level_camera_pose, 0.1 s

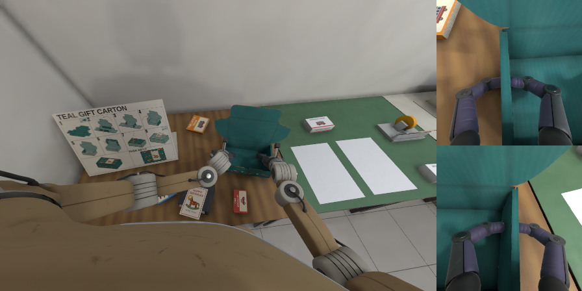R 246 625 375, 10 69 72, 99 2 -16, 15, tips 0 -15 129, 0 17 129. L 33 644 408, 13 73 67, 98 0 -19, 4, tips 0 7 129, 0 -13 130. Base. Head 14 55. Camera 658, 0 82 57, 100 0 0
R562656344510569572599502484015t500500500i500500500 L508661352513573567598500481004t500500500i500500500 B500500500 E500500

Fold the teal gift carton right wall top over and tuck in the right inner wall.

R561656344511569572599502484000t500513492i500479487 L507663352513570570598500481000t500488491i500521485
